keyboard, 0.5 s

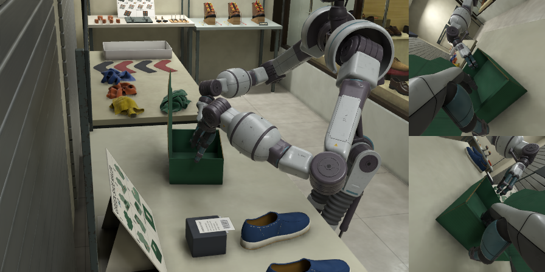R -20 876 2112, -41 91 -5, 4 -4 -100, 43, tips 21 26 153, 30 90 154, 5 89 155. L -6 796 1794, -38 93 2, 3 3 -100, 92, tips 21 -2 153, 29 -114 155, 5 -114 154. Base. Camera 945, 1 38 93, 100 -3 0

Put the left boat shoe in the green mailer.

R> a1 r68 w3 l2 L> d68 r20 s85 k1 q7 l5 z5
